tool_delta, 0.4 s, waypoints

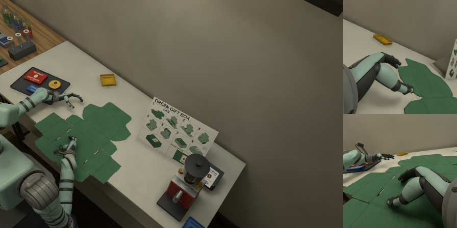R -341 1437 864, -65 53 54, 58 -11 81, 57, tips 13 4 105, 17 74 105, 4 74 105. L -328 1407 1132, 83 27 -49, -49 -7 -87, 66, tips 13 0 104, 17 -78 105, 3 -79 105. Base. Camera 2316, 15 77 62, 98 -19 0

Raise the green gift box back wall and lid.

R494499504500500500501t500500500i500500500m500500500 L500500500500499500501t500500500i501500500m500501500 B500500500
